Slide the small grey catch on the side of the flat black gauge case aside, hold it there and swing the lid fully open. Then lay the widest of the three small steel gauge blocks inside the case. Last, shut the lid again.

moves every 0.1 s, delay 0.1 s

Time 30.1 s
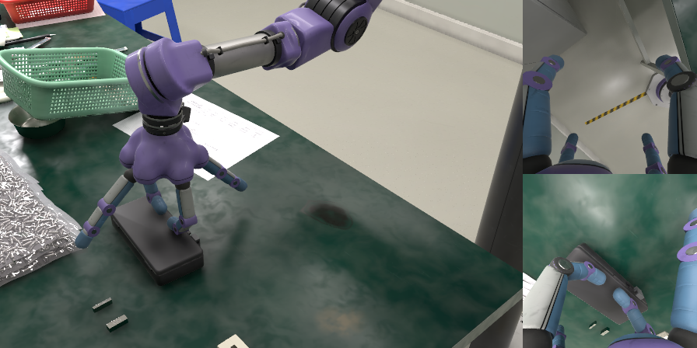C537 R459674449495600496557500418025t500477663i646500658m499522663r354500657 L585650335500600500420500560195t500610679i610500679m500390679r390500679

hold
R500490500
R501479500t500494500m501506500
R503469502499500501500t500487503m501518508
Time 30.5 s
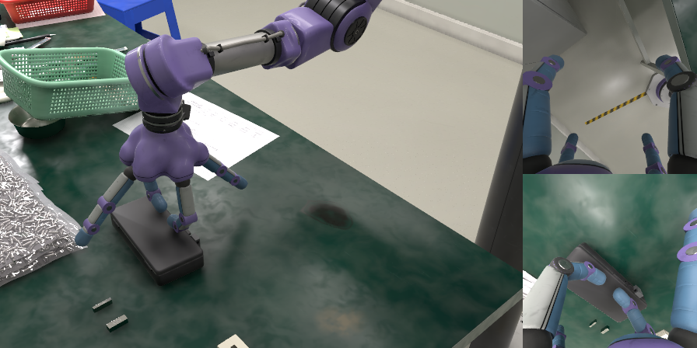C537 R459671450495600496557500418026t500477663i646500658m499522663r354500657 L585650335500600500420500560195t500610679i610500679m500390679r390500679

R507465505499500502500t500477514m500526515
R511462509497500505500t500465515m500534513
R516460511495500507500t500471510m500527508
R519460513495500508500t500483503
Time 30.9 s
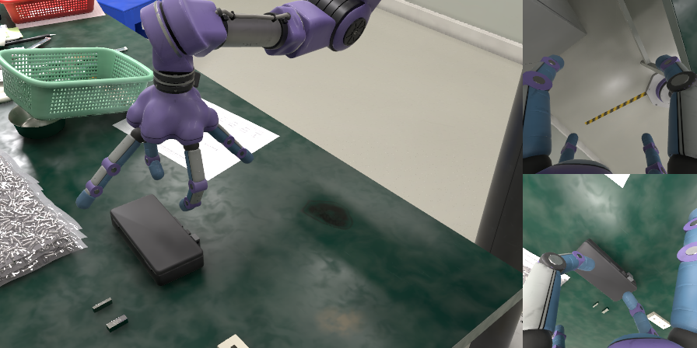C537 R464654453487599491557500418098t500441679i646500658m500558678r354500657 L585650335500600500420500560195t500610679i610500679m500390679r390500679

R517463512496500507500
R510477507497500504500
R504492502
hold
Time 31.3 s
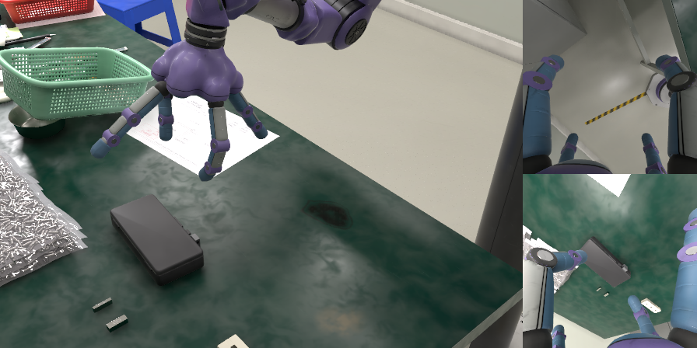C537 R469643456480597486557500418110t500435679i646500658m500565679r354500657 L585650335500600500420500560195t500610679i610500679m500390679r390500679

hold
hold
hold
R499500501
hold
